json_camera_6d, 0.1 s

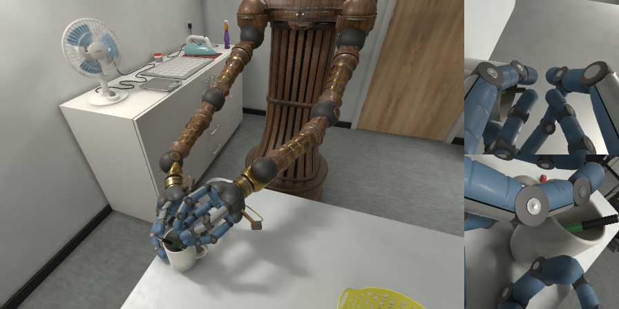R -140 258 678, 25 82 -51, -95 31 4, 98, tips 0 -59 179, 140 0 160, 0 59 180, 26 0 114. L -118 193 594, -75 51 -41, 43 -10 -90, 22, tips 0 21 179, 21 0 178, -1 -21 178, -21 0 179. Camera 647, -4 -80 -60
{"right": {"position": [-0.140, 0.258, 0.678], "rotation": [-0.191, -0.479, -0.857, -0.950, 0.311, 0.038], "gripper": 0.098, "thumb": [0.000, -0.059, 0.179], "index": [0.140, 0.000, 0.160], "middle": [0.000, 0.059, 0.180], "ring": [0.026, 0.000, 0.114]}, "left": {"position": [-0.118, 0.193, 0.594], "rotation": [0.503, 0.852, 0.146, 0.427, -0.098, -0.899], "gripper": 0.022, "thumb": [0.000, 0.021, 0.179], "index": [0.021, 0.000, 0.178], "middle": [-0.001, -0.021, 0.178], "ring": [-0.021, 0.000, 0.179]}}

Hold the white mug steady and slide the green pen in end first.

{"right": {"position": [-0.140, 0.258, 0.677], "rotation": [-0.191, -0.479, -0.857, -0.950, 0.311, 0.038], "gripper": 0.105, "thumb": [0.000, -0.062, 0.178], "index": [0.140, 0.000, 0.160], "middle": [0.000, 0.061, 0.179], "ring": [0.026, 0.000, 0.114]}, "left": {"position": [-0.118, 0.193, 0.594], "rotation": [0.503, 0.852, 0.146, 0.427, -0.098, -0.899], "gripper": 0.022, "thumb": [0.000, 0.021, 0.178], "index": [0.021, 0.000, 0.178], "middle": [0.000, -0.021, 0.178], "ring": [-0.021, 0.000, 0.178]}}
